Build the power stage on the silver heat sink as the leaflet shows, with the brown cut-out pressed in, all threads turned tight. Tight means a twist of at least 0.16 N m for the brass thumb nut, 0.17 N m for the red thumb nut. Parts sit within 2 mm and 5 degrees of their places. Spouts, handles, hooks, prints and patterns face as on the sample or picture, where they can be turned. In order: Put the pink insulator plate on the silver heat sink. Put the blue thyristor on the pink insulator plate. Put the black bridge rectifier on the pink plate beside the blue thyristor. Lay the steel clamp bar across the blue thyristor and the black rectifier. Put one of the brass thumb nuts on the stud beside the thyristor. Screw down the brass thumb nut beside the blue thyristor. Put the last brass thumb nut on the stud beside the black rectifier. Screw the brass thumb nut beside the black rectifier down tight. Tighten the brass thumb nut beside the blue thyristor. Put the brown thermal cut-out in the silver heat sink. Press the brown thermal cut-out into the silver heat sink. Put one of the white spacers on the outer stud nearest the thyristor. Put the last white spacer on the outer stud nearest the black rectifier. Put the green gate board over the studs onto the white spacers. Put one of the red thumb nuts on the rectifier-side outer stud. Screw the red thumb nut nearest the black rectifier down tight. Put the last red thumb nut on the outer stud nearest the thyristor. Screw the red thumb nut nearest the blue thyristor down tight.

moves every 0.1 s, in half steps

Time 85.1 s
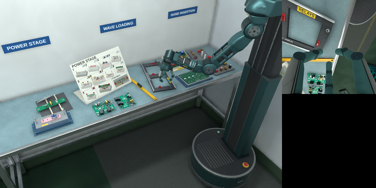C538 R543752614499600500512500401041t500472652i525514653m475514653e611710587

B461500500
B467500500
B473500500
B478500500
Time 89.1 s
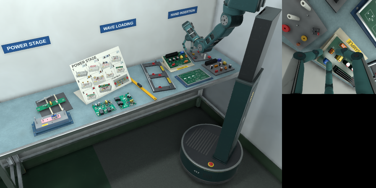C538 R606753727500600500423500436041t500472652i525514653m475514653e619710657

R510484503500498500500
R531494513500492500500
R551512520500486500500
R567536526500484500500
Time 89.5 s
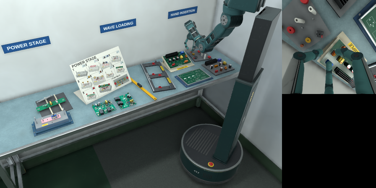C538 R610751729500600500426500433041t500472652i525514653m475514653e622710657

R570554528500484500500
R556562521500486500500
R535560514501490498500
R516546506
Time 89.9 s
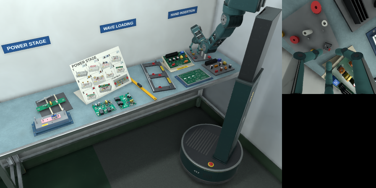C538 R624764734500600499434499425041t500472652i525514653m475514653e628712657

R504528501
R500514500
hold
hold
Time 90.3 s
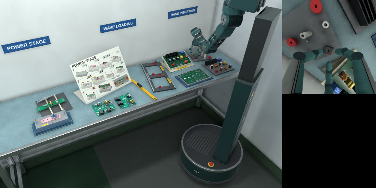C538 R625768735500600500434500425041t500472652i525514653m475514653e628712657

hold
hold
R500504500
R501510498
R501518498
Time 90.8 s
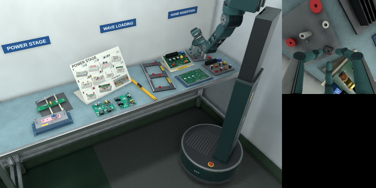C538 R625769734500600500434500425041t500472652i525514653m475514653e628712657

R501526498
R500530500
R500528500
R500520500
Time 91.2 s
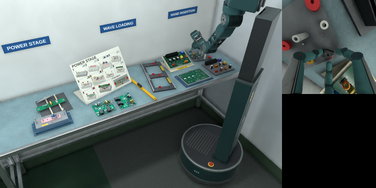C538 R625775734500600500434500425041t500472652i525514653m475514653e628712657

R500512500
R500506500
hold
hold
Rt500505500i495497500m505497500
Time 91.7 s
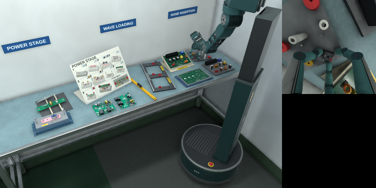C538 R625777734500600500434500425041t500472652i525514653m475514653e628712657

hold
Rt500505500i495497500m505497500
Ri498499499m502499499
Rt500503499i495497498m505497498
Rt500504498i494496497m506496497
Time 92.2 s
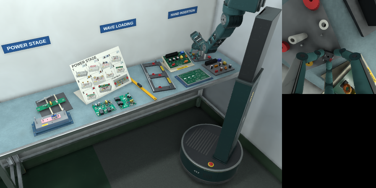C538 R625777734500600500434500425031t500477652i521512653m479512653e628712657

R500496500
R500488500
R500472497t500503499
R499454492
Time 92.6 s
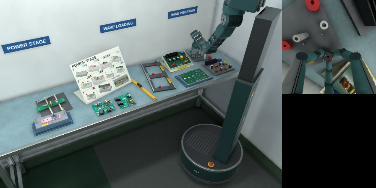C538 R625773734500600500434500425031t500477652i521512652m480512652e628712657

R495440475500498500500
R491432453500496500500
R487436429500494500500
R484446410499492502500
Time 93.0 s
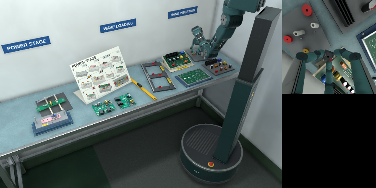C538 R623759722500600501436501423031t500477652i521512652m480512652e629717648

R482456401497492500500
R482464401498490499500
R484472410498490499500
R487476423497492500500
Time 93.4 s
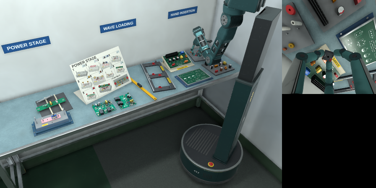C538 R619752702500600501442501419031t500477652i521512652m480512652e630722633

R490482444499494502500
R493490465499496502500
R497496482
R498498493498498499500
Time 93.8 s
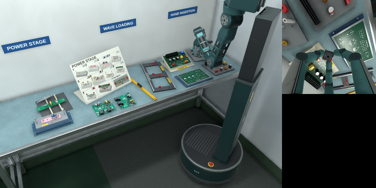C538 R618749695499600501444500417031t500477652i521512652m480512652e632724627

hold
hold
hold
B500500502
B498500507
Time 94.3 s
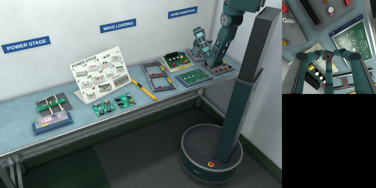C538 R618749695500600500444500417031t500477652i521512652m480512652e632724627

B496500516
B494500525
B493500533
B491500540
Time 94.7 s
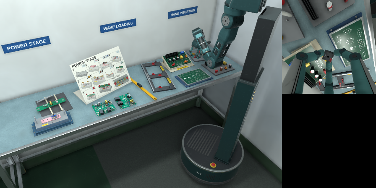C538 R614749692500600500449500414031t500477652i521512652m480512652e631724624

B489500547
R498500499 B487499554
B486499559
B485499565
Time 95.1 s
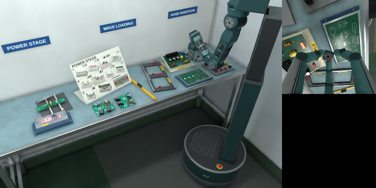C538 R603749680500600500465500406031t500477652i521512652m480512652e632724618

B484499569
B483499574
B482499578
B481498581
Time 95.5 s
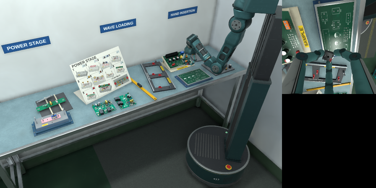C538 R593749663500600500486500401031t500477652i521512652m480512652e635724608

B481498582
B481498582
B481498581
B481498581
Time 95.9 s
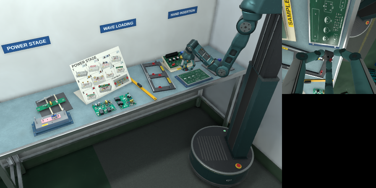C538 R586749642500600500511500401031t500477652i521512652m480512652e641724599

B482498580
B482498578
B483498574
B484498569
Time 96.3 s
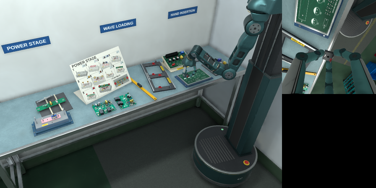C538 R585749623500600500532500405031t500477652i521512652m480512652e648724592

B485499565
B486499560
B488499554
B489499548
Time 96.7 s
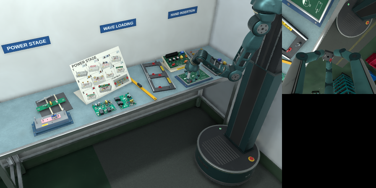C538 R588749604500600500551500414031t500477652i521512652m480512652e655724587

B491499541
B493499534
R499500502 B495499526
B496499517
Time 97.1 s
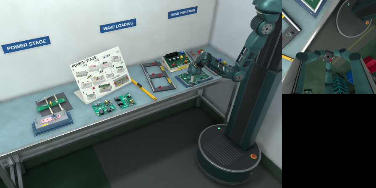C538 R590749595500600500560500420031t500477652i521512652m480512652e659724585

R499500502 B498499509
B501499503
B505499500
B509499499
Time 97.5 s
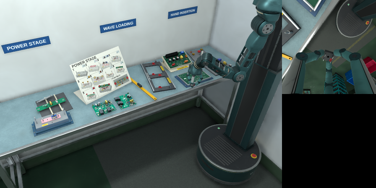C538 R590749594500600500560500420031t500477652i521512652m480512652e658724585

B514499499
B519499500
B523499501
B527499501
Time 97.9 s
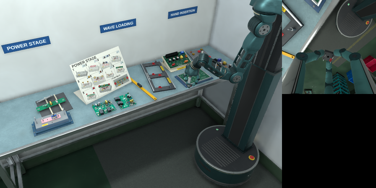C538 R584749592500600500559500419031t500477652i521512652m480512652e652724581

B531500500
B536500500
B540500498
B544500497
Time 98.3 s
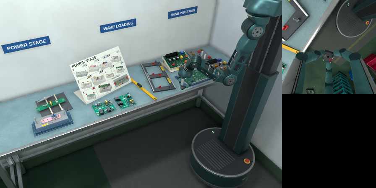C538 R571749587500600500557500418031t500477652i521512652m480512652e639724574

B547500496
B551500495
B554500494
B557501493
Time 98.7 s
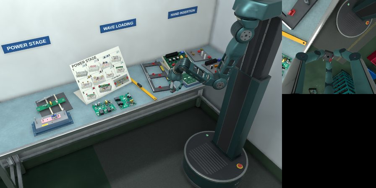C538 R552749578500600500555500416031t500477652i521512652m480512652e620724564

B560501491
B563500488
B566500486
B567500486
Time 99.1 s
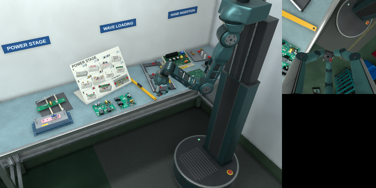C538 R532749570500600500552500415031t500477652i521512652m480512652e595724553

B569500486
B572500484
B573500484
B574499482
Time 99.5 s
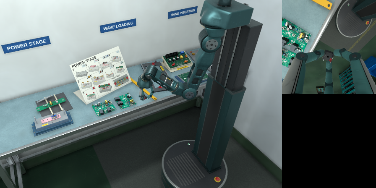C538 R501749559500600500548500412031t500477652i521512652m480512652e567724540

B574499482
B576499484
B576499484
B576499483
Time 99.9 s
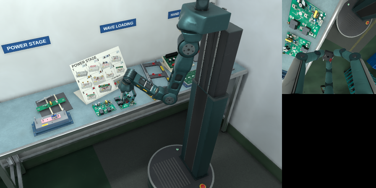C538 R472749552500600500544500410031t500477652i521512652m480512652e537724529

B576499484
B576499484
B574499484
Rt500504498i495497498m505498498 B573499484
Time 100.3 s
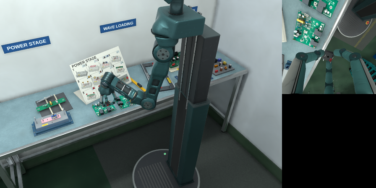C538 R442749545500600500539500408031t500477652i521512652m480512652e506724519

B572499485
B571499485
B568499486
B566499486
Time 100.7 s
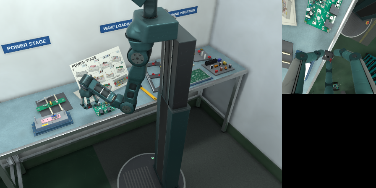C538 R414749540500600500535500406030t500477652i521512652m480512652e477724512

B564499487
B562499487
B558499488
B556499489
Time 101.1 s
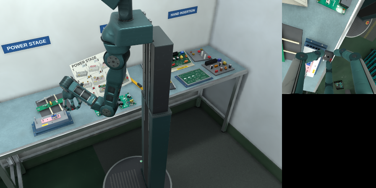C538 R389749537500600500531500405030t500477652i521512652m480512652e451724506

B552500490
B549500490
B545500489
B541500490
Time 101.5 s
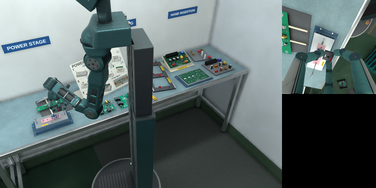C538 R369750535500600500528500404030t500477652i521512652m480512652e430724502

B537500492
B533500492
B529500493
B525500494
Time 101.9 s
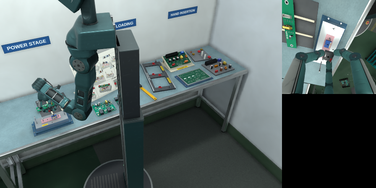C538 R356750534500600500526500404030t500477652i521512652m480512652e416724500

B520500496
B516500496
B511500497
B507500498
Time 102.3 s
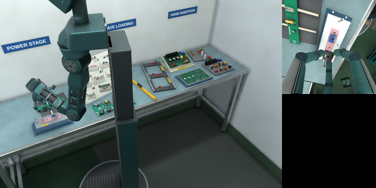C538 R349750534500600500525500403030t500477652i521512652m480512652e409724499

hold
hold
hold
hold
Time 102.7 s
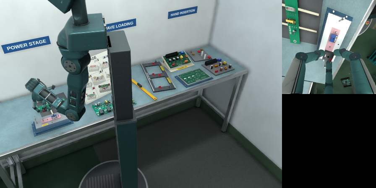C538 R349749534500600500525500403030t500477652i521512652m480512652e408724499

hold
R498508499
R500516497
R501532496500498500500
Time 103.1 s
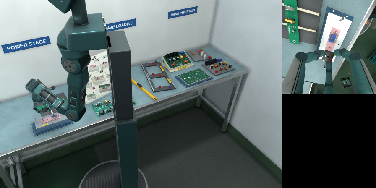C538 R349751533500600500525500403030t500477652i521512652m480512652e409724498

R501546493500496500500
R501552493500496500500
R499548492
R500536494500498500500
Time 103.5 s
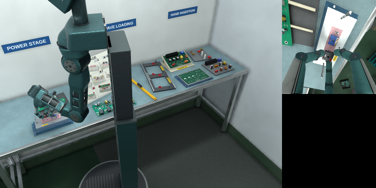C538 R349760532500600500527500404030t500477652i521512652m480512652e413725497

R500522497
R501512498
R501504498
Rt500503499i494497498m506498498
